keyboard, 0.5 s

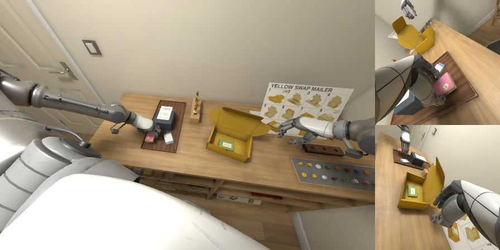R 427 460 286, -9 99 11, -62 -14 77, 26, tips 15 30 134, 25 72 136, 7 72 136, -11 72 131. L -210 608 401, 5 99 12, -100 4 8, 43, tips 13 -16 134, 25 -75 135, 7 -76 135, -11 -71 132. Base. Head 26 52. Camera 663, 0 79 61, 100 0 0

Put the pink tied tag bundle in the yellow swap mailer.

R> s1 x1 L> d53 r75 s2 e3 x15 ring 0 2 -1
